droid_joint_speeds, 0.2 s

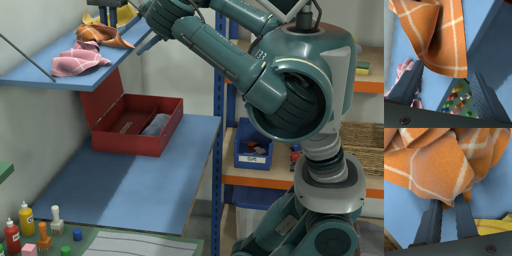R joints 114 19 -95 41 -77 110 -57, 589 -222 394, -1 -1 -100, 99 -17 -1, 17. L joints 122 -5 -93 87 -107 98 11, 479 -87 401, 75 16 -64, -62 -13 -77, 60. Torso joints 385. Base. Camera 58 1268 799, 17 -89 -42, -98 -19 0

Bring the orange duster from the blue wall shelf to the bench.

[-0.05, 0.01, 0.00, 0.02, 0.01, -0.03, 0.06, 0.85, -0.04, 0.01, -0.04, -0.03, -0.04, -0.05, -0.03, 0.46, 0.000, 0.000, 0.000, 0.00]
